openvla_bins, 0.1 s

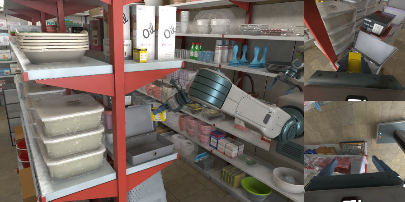R 814 -57 1499, -44 84 32, 41 51 -76, 110. L 24 46 1094, -79 42 44, 36 -27 89, 35. Camera 1682, 2 -96 -29

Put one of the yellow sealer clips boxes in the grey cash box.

128 128 128 128 128 128 255 121 141 137 128 126 128 67
